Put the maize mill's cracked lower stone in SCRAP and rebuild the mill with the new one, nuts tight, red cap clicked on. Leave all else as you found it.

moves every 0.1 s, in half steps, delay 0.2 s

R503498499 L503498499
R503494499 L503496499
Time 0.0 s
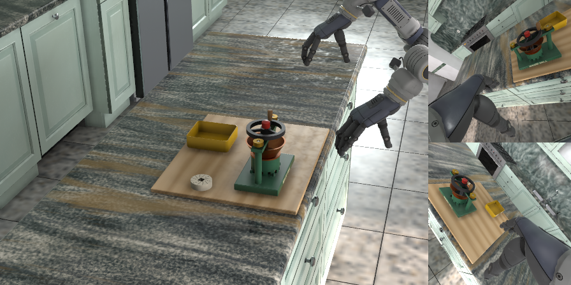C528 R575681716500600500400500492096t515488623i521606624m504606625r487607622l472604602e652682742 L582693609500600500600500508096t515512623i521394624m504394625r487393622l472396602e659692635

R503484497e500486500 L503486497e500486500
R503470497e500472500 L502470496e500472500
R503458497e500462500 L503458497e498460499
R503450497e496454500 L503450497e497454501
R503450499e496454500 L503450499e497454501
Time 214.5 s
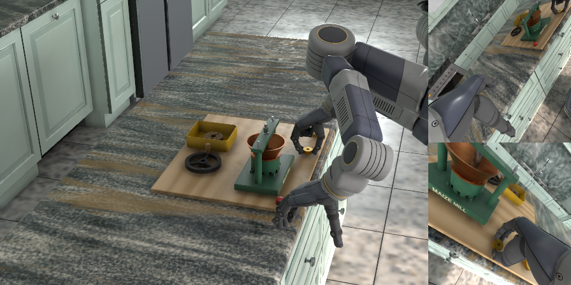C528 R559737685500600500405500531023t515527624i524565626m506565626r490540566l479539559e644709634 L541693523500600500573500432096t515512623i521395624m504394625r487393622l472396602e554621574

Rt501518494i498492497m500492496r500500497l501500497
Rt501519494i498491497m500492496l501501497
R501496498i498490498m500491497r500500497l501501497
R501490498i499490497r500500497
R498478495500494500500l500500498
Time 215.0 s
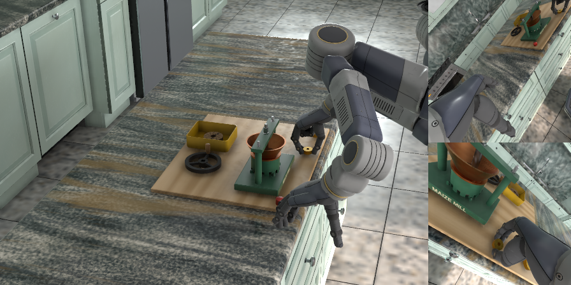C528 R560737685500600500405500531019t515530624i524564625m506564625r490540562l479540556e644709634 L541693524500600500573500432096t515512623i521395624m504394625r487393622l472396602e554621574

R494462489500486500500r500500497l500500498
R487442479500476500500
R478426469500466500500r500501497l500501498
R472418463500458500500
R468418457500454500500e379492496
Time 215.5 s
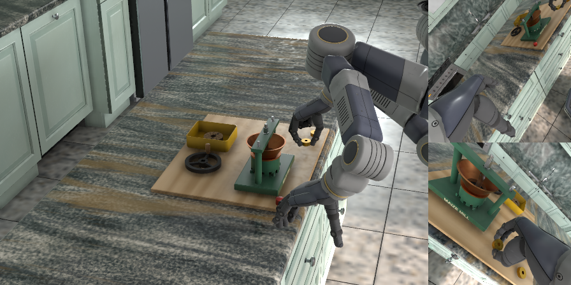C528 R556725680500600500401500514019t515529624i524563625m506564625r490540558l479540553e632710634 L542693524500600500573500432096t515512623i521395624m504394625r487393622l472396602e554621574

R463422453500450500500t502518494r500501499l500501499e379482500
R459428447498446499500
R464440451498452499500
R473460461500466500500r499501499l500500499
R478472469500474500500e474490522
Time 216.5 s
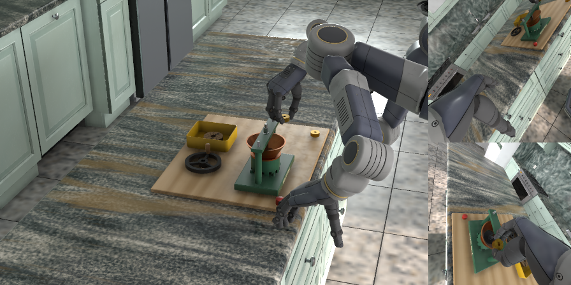C528 R538697657500600500418500443019t515530624i524563625m506564625r489542556l478542551e599703647 L542693524500600500573500432096t515512623i521395624m504394625r487393622l472396602e554621574

R443498423499460502500
R451508430499468502500
R460514445499478502500
R475512466499486502500
R490508483
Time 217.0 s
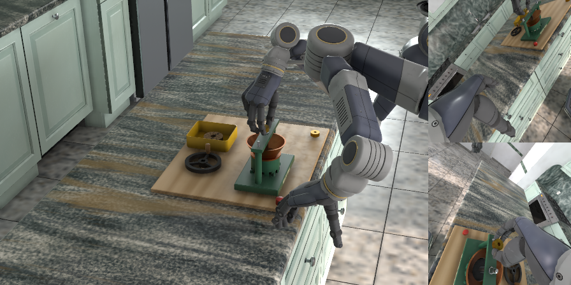C528 R523698639500600500441500419019t515530624i524563625m506564625r489542556l478542551e589697649 L541693523500600500573500432096t515512623i521395624m504394625r487393622l472396602e554621574

R497504492
hold
R503500499
hold
hold
hold
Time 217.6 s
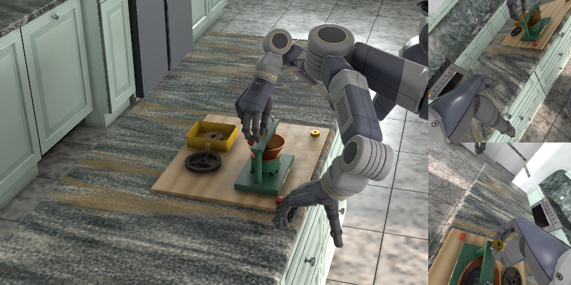C528 R521699637500600500443500418019t515530624i524563625m506564625r489542556l478542551e589697648 L541693523500600500573500432096t515512623i521395624m504394625r487393622l472396602e554621574

hold
R504500502
R506504502500498500500
R507508503
R506508502
R502508501
R503510499
R503512499
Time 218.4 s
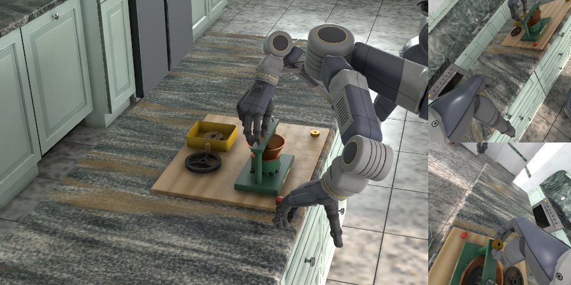C528 R522701637500600500444500417019t515530624i525563625m506564625r489542556l478542551e590698648 L541693524500600500573500432096t515512623i521395624m504394625r487393622l472396602e554621574

R502516501
R502516501
hold
hold
hold
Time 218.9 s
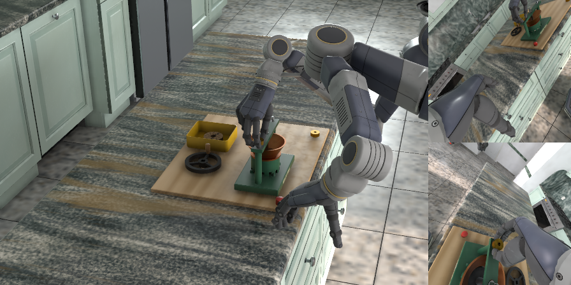C528 R521704637500600500444500417019t515530623i525563625m506564625r489542556l478542551e592699648 L541693523500600500573500432096t515512623i521395624m504394625r487393622l472396602e554621574

hold
Rt503515496i498492498r500501500
R506500502501508498500t503513497i498493498m500492497
R506500502501546498500t502512497m500493497
R506500500500588500500t502511497i498493498
R507500499500606500500
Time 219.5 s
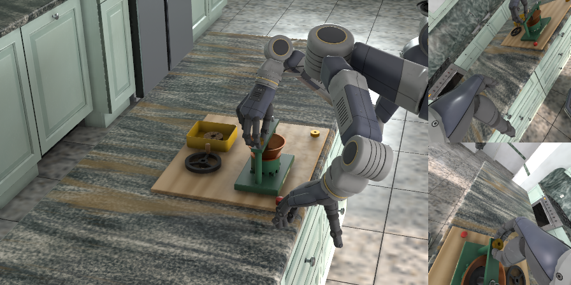C528 R521704637500600500432500426019t516530624i524564625m506564625r490543556l478542551e594701646 L541693523500600500573500432096t515512623i521395624m504394625r487393622l472396602e554621574

R507502499500610500500t502510497m500493497
R507502499500610500500t502509498
R507500499500610500500
R505500498501610498500t502508498
R505502498501610498500t501506499i499494499m500494498
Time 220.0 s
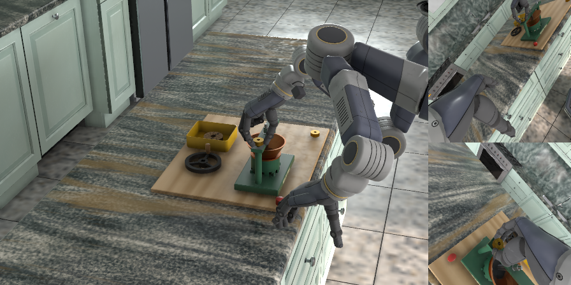C528 R522704637500600499402500520020t516531624i524565625m506566625r490543556l478542551e604706638 L541693523500600500573500432096t515512623i521395624m504394625r487393622l472396602e554621574

R505500498502610501500t500502499i499498499m500498499
R505500498503594499500t499499500i500501500m500501500
R505500498501516498500t499498500i500502500m500502500
R506500500500436500500t499497500i500502500m500503500
R506500502500400500500t500497500i500502500m500503500
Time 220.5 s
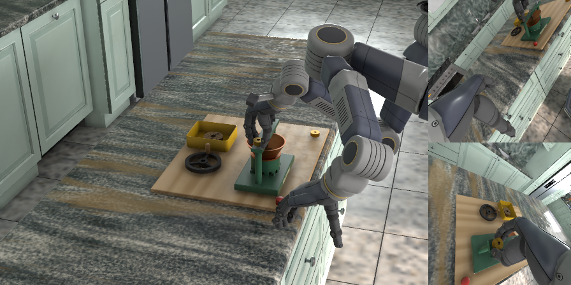C528 R522704636500600500441500581023t516529624i525568626m506567625r490543556l478542551e596702631 L541693523500600500573500432096t515512623i521395624m504394625r487393622l472396602e554621574

R504498502500392500500
R501498503500392500500t500499500
R501498503499392502500i499499499
R500498500497392501500m500499500
R501498503498392499500
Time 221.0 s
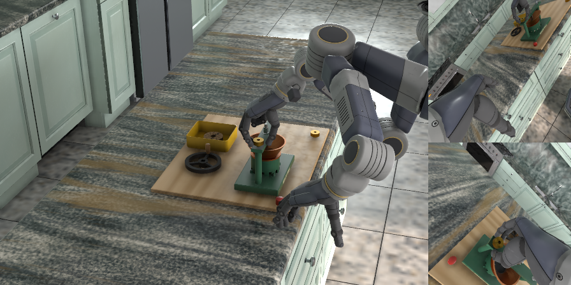C528 R522704637500600500400500493029t516527624i525570626m506570625r490543556l478542551e604705640 L541693523500600500573500432096t515512623i521395624m504394625r487393622l472396602e554621574

R501498503500392500500t500499500i500501500r500498503l501498504
R501498503499390502500t499502501i500497501m500496500r500497510l501497509
R499498502497390501500m500499500
R500498500498408499500t500503500i500495500m500501500r500499506
R503498499500486500500t500501499i500499499m500499499e493490521
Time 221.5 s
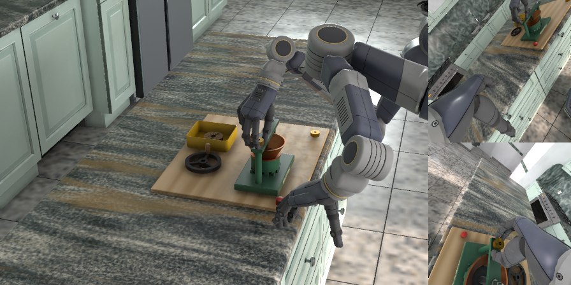C528 R522704638500600500456500410025t515528624i524567626m506568625r490540564l478539558e590697649 L541693524500600500573500432096t515512623i521395624m504394625r487393622l472396602e554621574

R504498500502566501500t501505499i499497499m500496499r500500499l501501499
R507498499500602500500t501509498i499495499m500494499r500500497l501500497
R505498498499608502500t501510498m500494499l501500497
R503498499502608501500i499495499m500493498r500500497l501500497
R503500499500608500500t501508498i499494498m500491497r500500497
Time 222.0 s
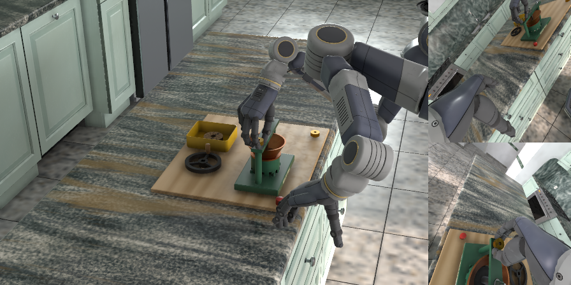C528 R522704637500600500419500441020t515532624i524565625m506568626r490540563l479539557e598702647 L542693523500600500573500432096t515512623i521395624m504394625r487393622l472396602e554621574

R503500499500608500500l500500498
R502498501502610501500r500500497l500500498e504504465
R504498502503610499500l500500498
R504498500501608498500t500506498i499496499m500494498
R504500500500608500500t499502500i500498500m500498500r500500501l500500501
